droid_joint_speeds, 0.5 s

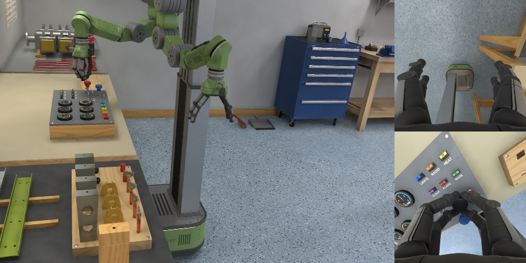R joints -29 -21 86 42 127 138 -79, 438 1 155, 0 -1 -100, -56 -83 1, 1, tips 20 -8 145, 18 9 146, -18 7 145, -18 -9 146. L joints 100 -7 71 50 61 -148 139, 4 633 168, 0 0 -100, 100 -3 0, 126, tips 18 74 147, 18 -74 147, -18 -74 147, -18 74 147. Torso joints 819. Base. Camera 486 1888 647, -30 -88 -37, -95 29 9

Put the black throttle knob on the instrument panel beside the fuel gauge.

[-0.36, 0.34, -0.20, -0.23, 0.11, -0.14, 0.01, 1.00, 0.000, 0.000, 0.000, 0.000, 0.000, 0.000, 0.000, 0.000, 0.000, 0.000, 0.000, 0.000, 0.00, -0.01, -0.01, 0.02, -0.01, 0.01, -0.01, 0.00, 0.000, 0.000, 0.000, 0.000, 0.000, 0.000, 0.000, 0.000, 0.000, 0.000, 0.000, 0.000, 0.005, 0.000, 0.000, 0.000]
